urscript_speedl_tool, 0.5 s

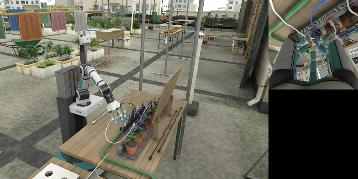R -82 793 1247, 45 87 -20, 82 -49 -30, 37, tips 0 -26 146, 26 -8 147, 15 21 147, -16 22 147, -26 -8 147. Base. Camera 983, 1 40 92, 100 -3 0

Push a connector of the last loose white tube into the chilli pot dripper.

speedl(in_tool([0.045, -0.075, -0.142, -0.02, -0.08, 0.40]), a=5)
rq_move(211)
set_thumb([0.000, 0.010, -0.003])
set_index([-0.016, 0.006, -0.005])
set_middle([-0.009, -0.012, -0.005])
set_ring([0.010, -0.013, -0.005])
set_little([0.016, 0.006, -0.005])
set_base([0.000, 0.000, 0.000])
